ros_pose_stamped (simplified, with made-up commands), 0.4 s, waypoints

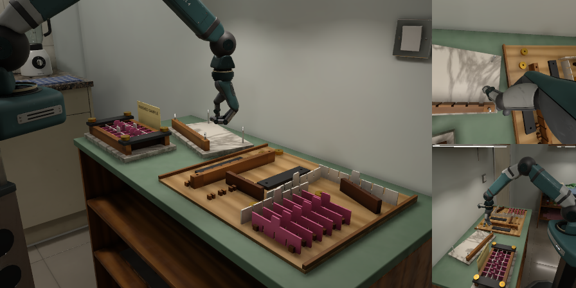R 518 -279 936, -22 56 -80, 28 -75 -60, 0, tips 60 50 112, 20 41 116, 5 40 109. Base. Camera -439 -881 1254, 80 50 -33, 52 -85 -1
pose: {position: {x: 0.5182, y: -0.2787, z: 0.9356}, orientation: {x: -0.932, y: -0.171, z: 0.058, w: 0.313}}
gripper: {position: 0.0000}
thumb: {thumb_x: 0.0601, thumb_y: 0.0499, thumb_z: 0.1121}
index: {index_x: 0.0195, index_y: 0.0415, index_z: 0.1162}
middle: {middle_x: 0.0053, middle_y: 0.0399, middle_z: 0.1095}
base: {forward: 0.0000, left: 0.0000, turn_left: 0.000}

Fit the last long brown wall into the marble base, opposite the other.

pose: {position: {x: 0.4993, y: -0.3060, z: 0.9355}, orientation: {x: -0.945, y: 0.080, z: -0.026, w: 0.317}}
thumb: {thumb_x: 0.0602, thumb_y: 0.0497, thumb_z: 0.1121}
index: {index_x: 0.0195, index_y: 0.0416, index_z: 0.1162}
middle: {middle_x: 0.0049, middle_y: 0.0396, middle_z: 0.1099}
